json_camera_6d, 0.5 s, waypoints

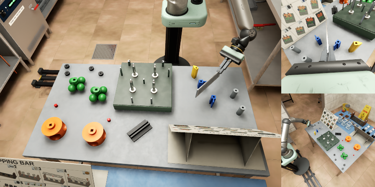R 418 -120 1011, -55 81 20, -66 -57 49, 3. Base. Camera 912, -7 -57 -82
{"arm": {"position": [0.418, -0.120, 1.011], "rotation": [-0.509, -0.142, -0.849, -0.659, -0.571, 0.490], "gripper": 0.003}, "base": [0.000, 0.000, 0.000]}

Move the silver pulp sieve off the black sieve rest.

{"arm": {"position": [0.525, -0.153, 1.068], "rotation": [-0.506, -0.141, -0.851, -0.659, -0.573, 0.487], "gripper": 0.000}, "base": [0.000, 0.001, 0.000]}
